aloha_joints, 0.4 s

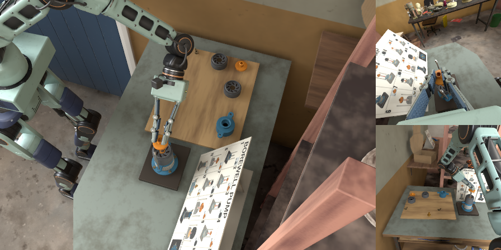R joints -13 47 -2 85 -52 74 -49, 580 -104 1030, -3 -79 -62, -100 4 -1, 18. Torso joints 415. Base. Camera 799 -537 2054, -13 43 -89, 97 25 -2
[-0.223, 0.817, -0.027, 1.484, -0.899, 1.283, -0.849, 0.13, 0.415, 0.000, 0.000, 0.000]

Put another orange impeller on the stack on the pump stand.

[-0.226, 0.881, -0.033, 1.483, -0.909, 1.239, -0.800, 0.09, 0.415, 0.000, 0.000, 0.000]
